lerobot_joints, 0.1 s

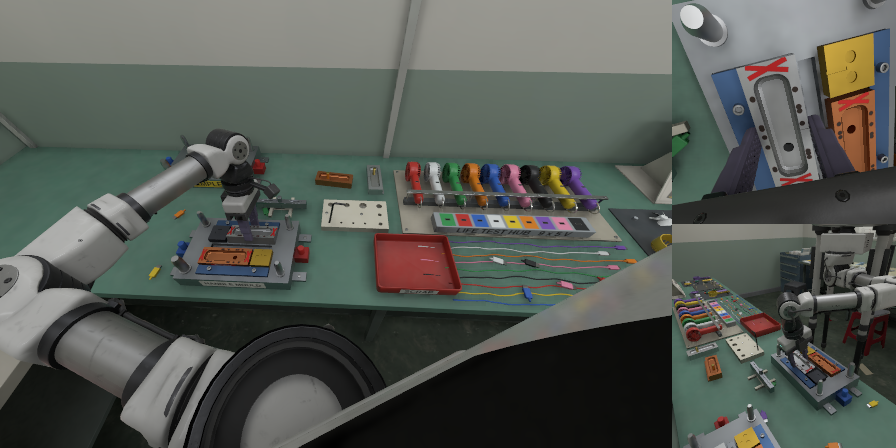R joints -55 93 92 107 82 98 63, 682 33 66, -20 9 -98, -89 41 22, 46. Torso joints 601. Base. Head -22 52. Camera 241 -28 585, 57 -23 -79, -38 -93 0
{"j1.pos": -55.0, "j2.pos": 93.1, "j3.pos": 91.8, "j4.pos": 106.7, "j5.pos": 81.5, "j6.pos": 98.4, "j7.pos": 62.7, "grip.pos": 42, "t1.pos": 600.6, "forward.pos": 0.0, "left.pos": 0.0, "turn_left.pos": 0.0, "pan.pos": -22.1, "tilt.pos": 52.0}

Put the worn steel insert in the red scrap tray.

{"j1.pos": -55.4, "j2.pos": 95.1, "j3.pos": 92.5, "j4.pos": 107.4, "j5.pos": 79.3, "j6.pos": 98.1, "j7.pos": 62.7, "grip.pos": 33, "t1.pos": 599.9, "forward.pos": -0.1, "left.pos": 0.1, "turn_left.pos": 0.0, "pan.pos": -22.1, "tilt.pos": 52.0}
